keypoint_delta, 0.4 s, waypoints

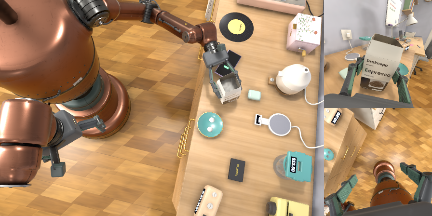R -232 656 84, 0 100 0, -85 0 -53, 138. L 284 915 335, 36 21 -91, -92 20 -32, 76. Camera 1022, 0 96 27, 100 0 0

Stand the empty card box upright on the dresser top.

R500500500 L521519522483494501480532493
